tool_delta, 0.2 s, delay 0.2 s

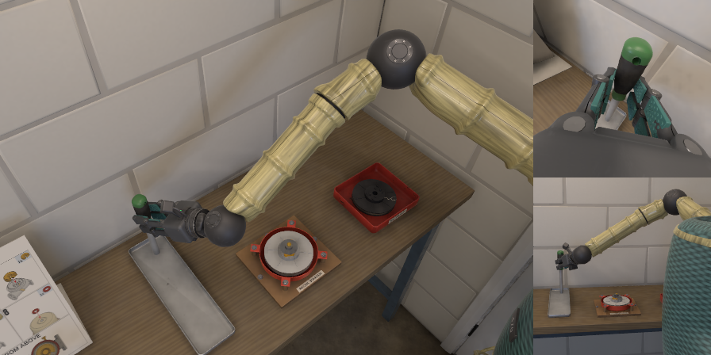R -277 877 636, -82 41 39, 43 0 90, 31. Base. Camera 1042, 0 76 65, 100 0 0

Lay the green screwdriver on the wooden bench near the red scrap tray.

R544501481500500500469
